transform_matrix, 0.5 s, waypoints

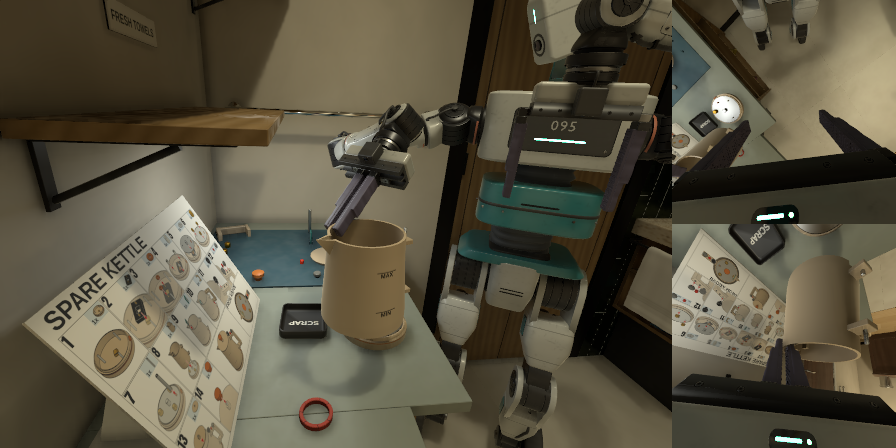R 570 -361 1066, 75 -21 -63, 26 97 -1, 7. L 439 -37 1137, 0 0 -100, 0 100 0, 128. Base. Camera 1043 -163 1261, -86 -36 -35, -40 91 5
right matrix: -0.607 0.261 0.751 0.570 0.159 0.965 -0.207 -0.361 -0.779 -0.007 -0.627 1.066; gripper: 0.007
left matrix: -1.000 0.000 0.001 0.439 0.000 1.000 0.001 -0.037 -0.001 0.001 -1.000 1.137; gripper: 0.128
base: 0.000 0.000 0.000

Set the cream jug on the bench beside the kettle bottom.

right matrix: -0.621 -0.037 0.783 0.617 -0.024 0.999 0.029 -0.305 -0.784 -0.001 -0.621 1.056; gripper: 0.000
left matrix: -1.000 0.000 0.000 0.439 0.000 1.000 0.000 -0.037 0.000 0.000 -1.000 1.137
